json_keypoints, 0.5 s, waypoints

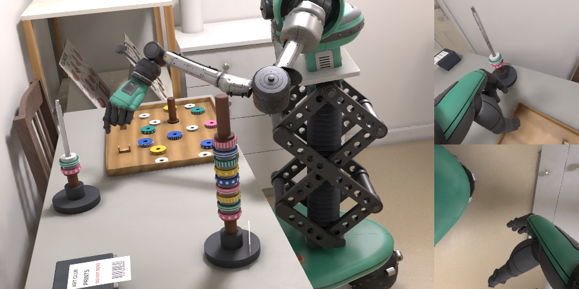R 7 -357 518, -69 16 -70, 60 -42 -68, 96, tips 15 -12 123, 21 106 124, 4 106 125, -13 107 122, -28 104 102. L 591 373 906, 32 -16 -93, -47 -88 -1, 36, tips 15 -10 125, 15 -79 125, 6 -44 74, -10 -40 66, -21 -39 60. Base. Camera 242 1763 1460, 5 -91 -41, -100 -2 -7
{"right": {"points": [90.3, -375.9, 602.4, -27.6, -332.5, 557.9, 41.6, -381.1, 478.5], "thumb": [15.0, -12.1, 123.1], "index": [21.1, 105.7, 124.2], "middle": [4.0, 106.3, 125.3], "ring": [-12.5, 106.7, 121.6], "little": [-28.1, 104.4, 102.2]}, "left": {"points": [552.0, 392.1, 1018.2, 577.3, 348.2, 905.8, 603.9, 397.9, 906.5], "thumb": [15.1, -10.2, 124.6], "index": [15.1, -79.5, 125.5], "middle": [6.2, -43.7, 74.4], "ring": [-10.0, -40.2, 66.2], "little": [-21.4, -39.3, 59.7]}, "base": [0.0, 0.0, 0.000]}

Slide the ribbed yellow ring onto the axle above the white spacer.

{"right": {"points": [90.4, -376.1, 602.4, -27.5, -332.7, 557.9, 41.7, -381.2, 478.5], "thumb": [14.9, -12.0, 123.1], "index": [21.1, 105.6, 124.3], "ring": [-12.6, 106.7, 121.6]}, "left": {"points": [548.8, 196.9, 1028.4, 567.3, 148.5, 916.6, 601.1, 192.9, 916.9], "thumb": [15.1, -11.6, 124.6], "index": [15.1, -81.5, 125.5], "middle": [6.2, -43.7, 73.8], "ring": [-10.0, -40.2, 65.4], "little": [-21.4, -39.5, 60.1]}, "base": [0.0, 0.1, 0.000]}
